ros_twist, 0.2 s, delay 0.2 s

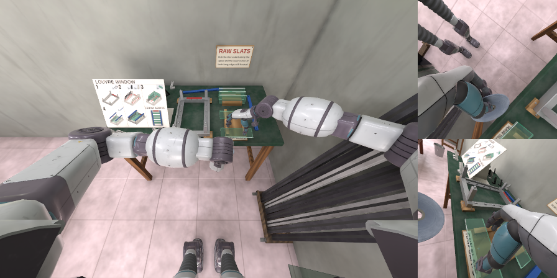R 670 -170 68, -1 0 -100, 65 76 -1, 90, tips 21 3 153, 33 112 155, 9 114 155. L 483 -59 81, 78 -25 -58, 55 -18 82, 0, tips 21 -45 153, 34 -66 155, 8 -64 152. Base. Head 0 54. Camera 117 0 726, 58 0 -81, 0 -100 0

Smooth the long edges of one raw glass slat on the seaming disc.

right_twist: {linear: {x: 0.003, y: -0.002, z: -0.001}, angular: {x: -0.02, y: 0.00, z: -1.39}}
right_gripper: {position: 0.089}
right_thumb: {thumb_x: 0.000, thumb_y: 0.000, thumb_z: 0.000}
right_index: {index_x: 0.000, index_y: 0.000, index_z: 0.000}
right_middle: {middle_x: 0.000, middle_y: 0.000, middle_z: 0.000}
left_twist: {linear: {x: 0.000, y: 0.000, z: 0.000}, angular: {x: 0.00, y: 0.00, z: 0.00}}
left_gripper: {position: 0.000}
left_thumb: {thumb_x: 0.000, thumb_y: 0.000, thumb_z: 0.000}
left_index: {index_x: 0.000, index_y: 0.000, index_z: 0.000}
left_middle: {middle_x: 0.000, middle_y: 0.000, middle_z: 0.000}
cmd_vel: {linear: {x: 0.000, y: 0.000}, angular: {z: 0.00}}
head: {pan: 0.00, tilt: 0.00}
